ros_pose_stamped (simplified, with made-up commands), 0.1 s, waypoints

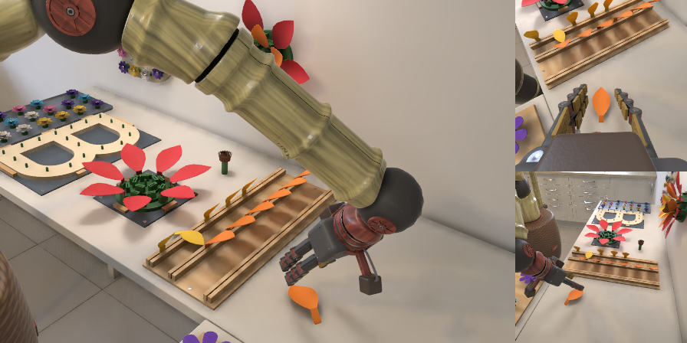R 578 -330 76, 16 53 -84, 96 -27 1, 57. Base. Camera 53 -737 647, 59 62 -51, 74 -66 6
pose: {position: {x: 0.5777, y: -0.3298, z: 0.0761}, orientation: {x: -0.763, y: -0.580, z: -0.230, w: 0.169}}
gripper: {position: 0.0575}
base: {forward: 0.0000, left: 0.0000, turn_left: 0.000}

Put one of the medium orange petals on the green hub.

pose: {position: {x: 0.5786, y: -0.3263, z: 0.0760}, orientation: {x: -0.776, y: -0.595, z: -0.167, w: 0.127}}
base: {forward: 0.0004, left: 0.0005, turn_left: 0.000}
